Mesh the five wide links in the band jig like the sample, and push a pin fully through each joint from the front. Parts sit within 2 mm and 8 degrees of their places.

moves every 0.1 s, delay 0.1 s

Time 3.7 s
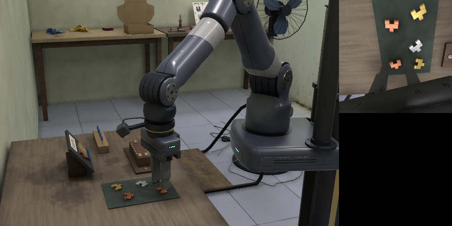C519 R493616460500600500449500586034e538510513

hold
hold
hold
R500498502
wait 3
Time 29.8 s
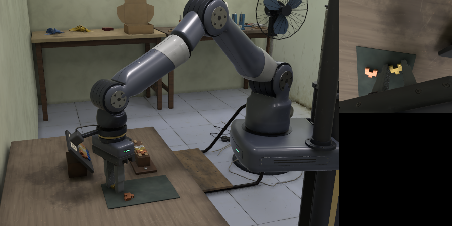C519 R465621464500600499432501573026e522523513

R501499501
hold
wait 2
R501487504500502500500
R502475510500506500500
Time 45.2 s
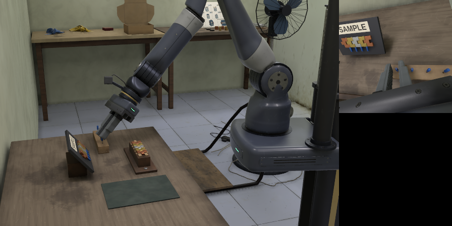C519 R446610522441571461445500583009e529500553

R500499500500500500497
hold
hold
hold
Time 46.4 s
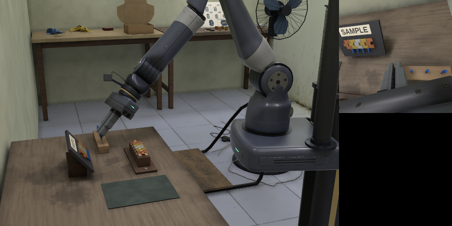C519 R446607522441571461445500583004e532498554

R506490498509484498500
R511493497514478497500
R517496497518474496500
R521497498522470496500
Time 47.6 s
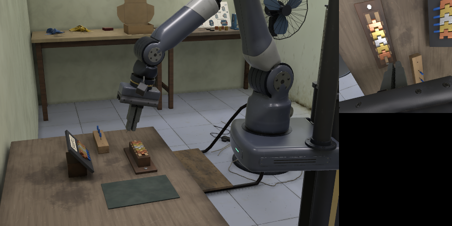C519 R471603517473596501413476457004e545492545

R525504492521460515500
R524504490518460515500
R522504490514463514500
R519505491511467512500
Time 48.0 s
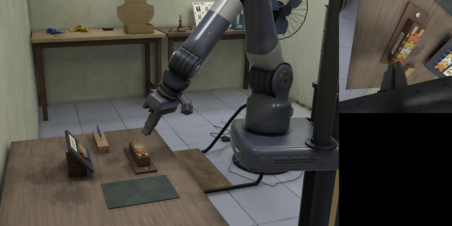C519 R483605513447584508465487407004e556490542

R517506491508470510500
R514506492505473508500
R513506492504476507500
R512507492504477506500
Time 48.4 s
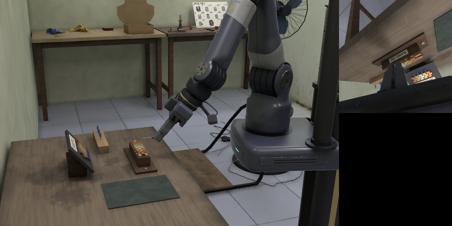C519 R490608509435576491508495400004e557489541

R510511492503482505500
R507515493502490503500
R503511495500496501500
R500504497500498500500
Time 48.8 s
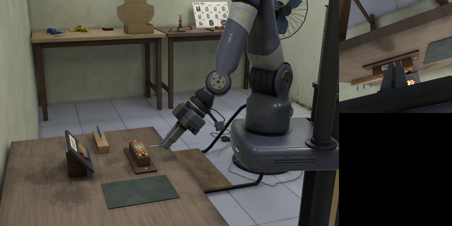C519 R494613505434573480529501404004e553492536

hold
R499499501
R499499501
hold
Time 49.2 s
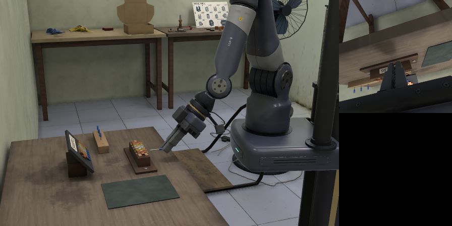C519 R494614505434573480530501405004e553492536

hold
hold
R498500499499500501500
R495500497499500502500
R495500498
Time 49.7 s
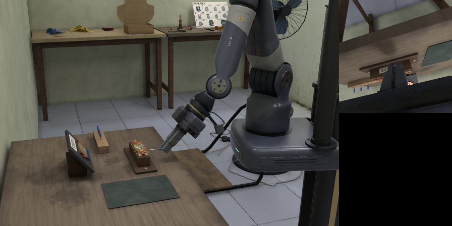C519 R493614504434572479530500405004e552492536

R496500499
R496500500
R496500499
hold
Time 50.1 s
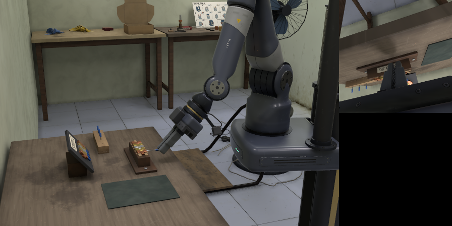C519 R491614504433571479530500405004e551493535

hold
hold
R497499500
R493499499
R491500498
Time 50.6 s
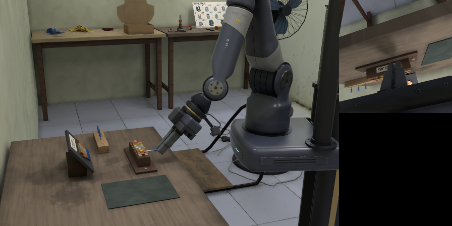C519 R490614503433571479530500405004e551493535

R492500499
R493499499
R494499499
R495499499
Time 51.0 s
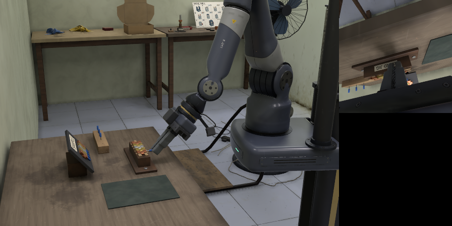C519 R486614502433571479530500405004e549494535

R496500499
R497500500
hold
hold
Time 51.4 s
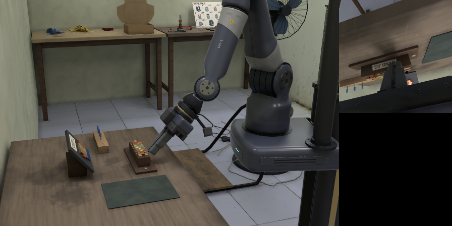C519 R485614502433571479530500405004e548494535

hold
R500500501500500500510
R500500501500500500508
hold
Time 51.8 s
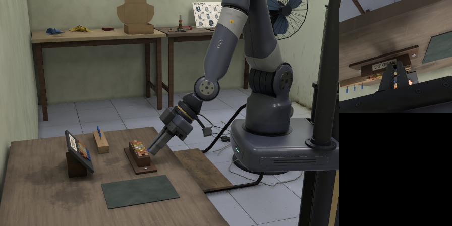C519 R485614502433571479530500405013e548494535

hold
R500497500
R500494500
R500490501
R502486501
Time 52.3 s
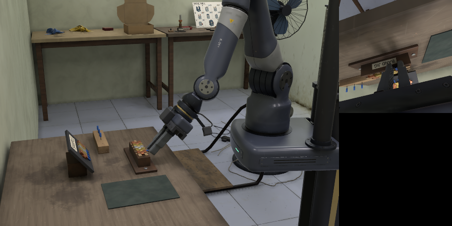C519 R485612502433571479530500405012e550493536

R500484503499502500500
R494483506499504499500
R490485509498510497500
R489490510496518495500
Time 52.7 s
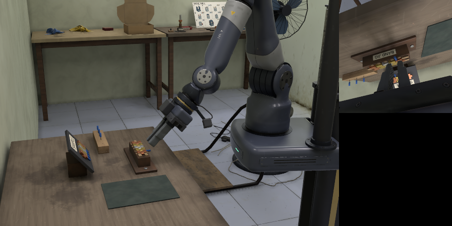C519 R483606503433572482525499403012e555490541

R490494511494522494500
R490495511494524494500
R489495513492529492500
R487497515488535488500
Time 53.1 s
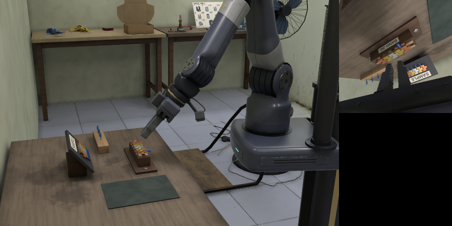C519 R478603508436577497492489401012e555490541

R485497516484539486504
R485498515481541486500
R484498515478542486500
R483499514476542487500
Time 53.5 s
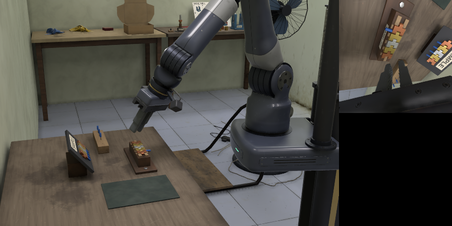C519 R472602514456589508436474428016e549492543

R483499512474541489500
R482499511471540491500
R480499511469539493500
R479499510469539496500
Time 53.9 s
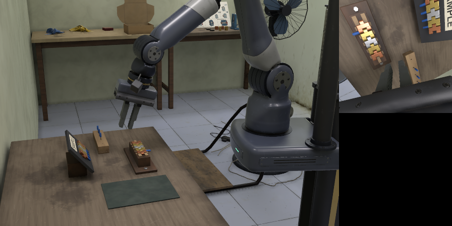C519 R464601520471595491405470491016e542493549

R478499510469539499500
R476499511469539502500
R478500511472535503500
R481501510477529504500
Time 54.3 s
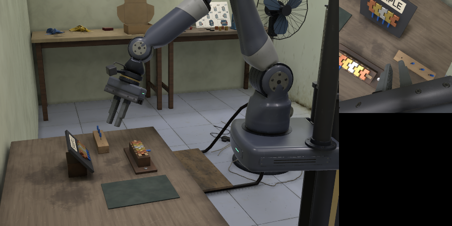C519 R453601524459585468419482556016e538494555

R485501508482524504500
R486502508484522503500
R487507509488516503500
R489512508493510502500
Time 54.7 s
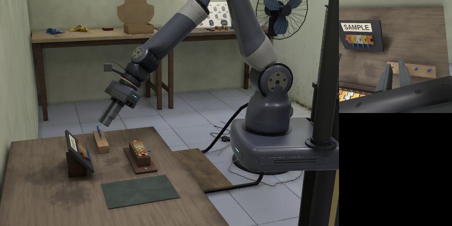C519 R447602527444574464441495581016e536496556

R493510505497505501500
R498504502
hold
R501500500
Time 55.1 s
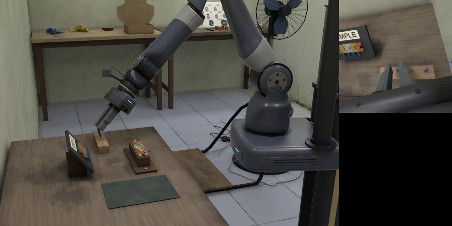C519 R444606530439571465450500586016e531498556

hold
hold
R500503500
R500507500499500500500
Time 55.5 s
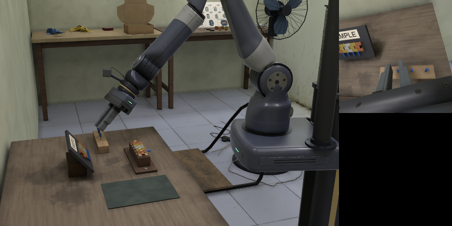C519 R444607530439571465449500586016e531498556

R500509501
R500508501
hold
R501501500
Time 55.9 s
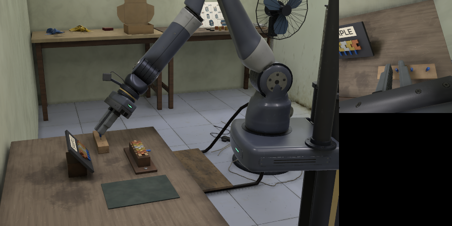C519 R444611530439571464450500586016e528500556

hold
R501499501500500500493
hold
R500499501500500500495
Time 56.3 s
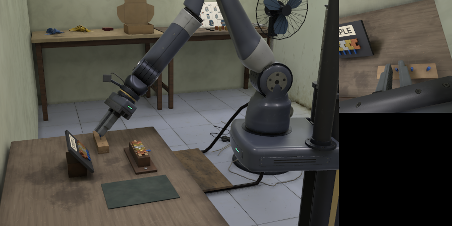C519 R444611530439571464449500586009e528500556

R500500500500500500497
hold
R501500500500500500497
hold
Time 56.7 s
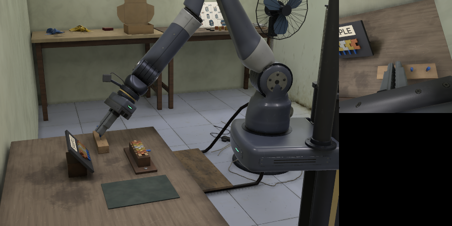C519 R444610530439571464449500586004e528500556

hold
hold
hold
R500496501
R500492501
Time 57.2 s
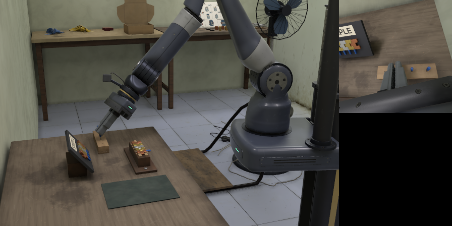C519 R444610529439571464449500586004e528500556

R500487500
R501485500501499500500
R503487499505493499500
R506491498509485497500
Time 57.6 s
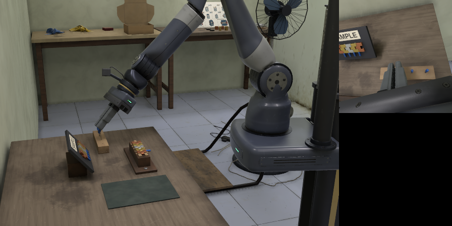C519 R444605529440572464448499585004e531498556

R511494497513478496500
R516495497518474495500
R520496496521471494500
R525498496526466495500
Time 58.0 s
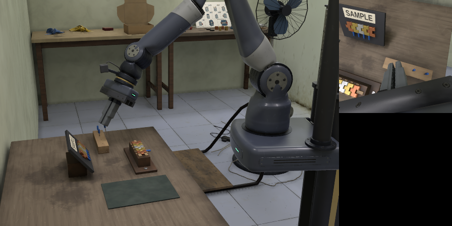C519 R450603527461585465418485556004e535496556

R528500496529463496500
R529501496531462498500
R529501496530462501500
R529501495530461504500
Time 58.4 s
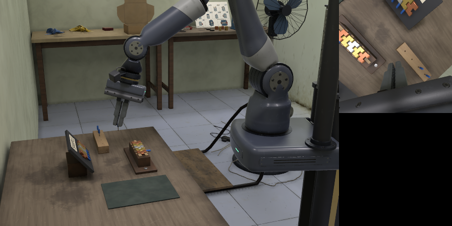C519 R462603525477597490403476495004e540494550

R528502494529461507500
R527502493527461510500
R525502492525460512500
R525503490522458513500
